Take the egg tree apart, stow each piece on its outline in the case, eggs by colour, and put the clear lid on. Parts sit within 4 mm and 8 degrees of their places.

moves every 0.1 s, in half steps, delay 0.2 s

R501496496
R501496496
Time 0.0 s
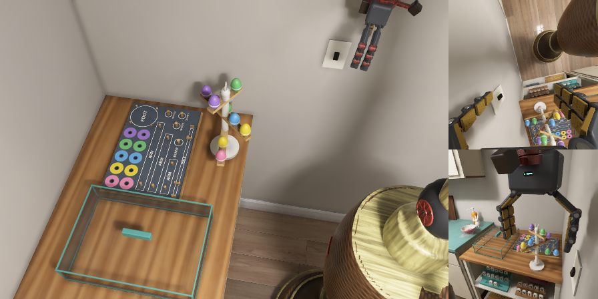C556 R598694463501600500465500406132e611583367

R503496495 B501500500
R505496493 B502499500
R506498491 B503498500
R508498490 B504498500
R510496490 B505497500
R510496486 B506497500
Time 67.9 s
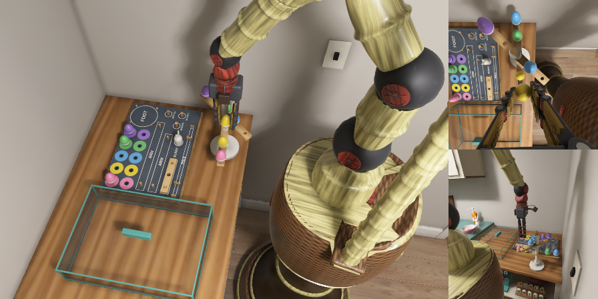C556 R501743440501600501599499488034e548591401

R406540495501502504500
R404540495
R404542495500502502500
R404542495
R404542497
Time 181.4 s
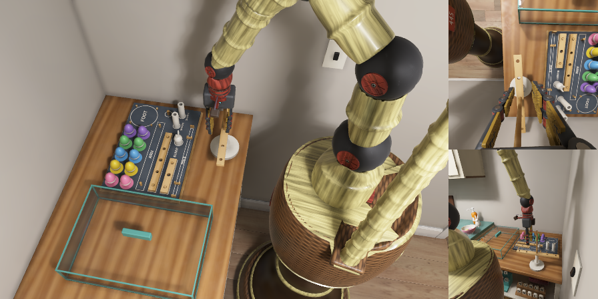C556 R497762447500600501401499511041e537602413

R504520497
R506510497
R504504497
hold
hold
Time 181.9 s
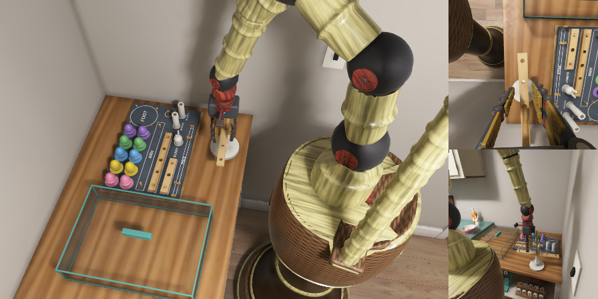C556 R500772446500600500401500511041e533607417

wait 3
R502498500
hold
hold
R500496500
hold
hold
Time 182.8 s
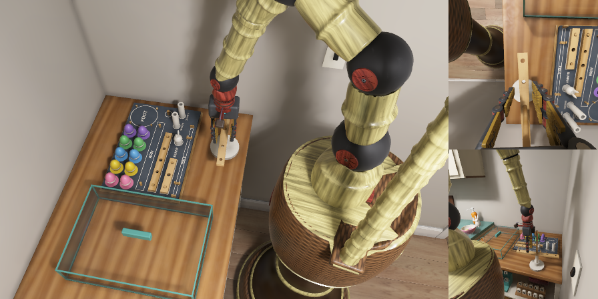C556 R500772447500600500401500511041e532608418

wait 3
R501514496
R499530496500500500473
R499536496
R500530498
R504516497
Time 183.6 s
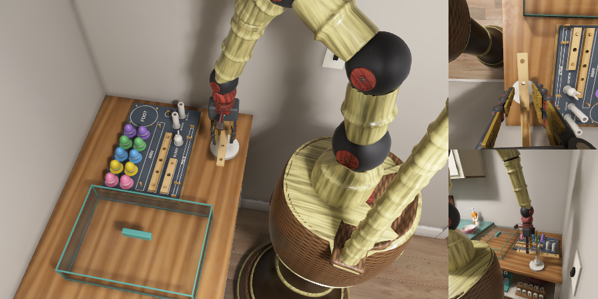C556 R500775446500600500401500511041e530610419

hold
hold
hold
R500498500
hold
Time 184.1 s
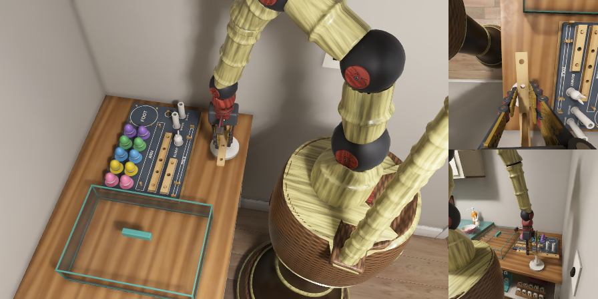C556 R500780446500600500401500511026e528613421

hold
hold
hold
R502484498
R502468498
